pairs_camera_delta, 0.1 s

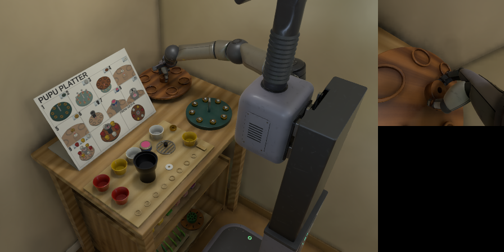R -115 -227 1590, 1 73 68, -40 -62 67, 36, tips 13 14 104, 21 63 105, 5 63 105, -9 35 49. Base. Camera 975, 0 -73 -68

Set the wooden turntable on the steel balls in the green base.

position x=+11 y=-39 z=-47 rotation rx=+0.0 ry=-0.1 rz=+0.0 grip=-14 thumb thumb_x=+4 thumb_y=+38 thumb_z=-14 index index_x=-3 index_y=-20 index_z=-5 middle middle_x=+0 middle_y=-19 middle_z=-7 ring ring_x=+0 ring_y=+1 ring_z=-2 | base forward=+0 left=+0 turn_left=+0.0
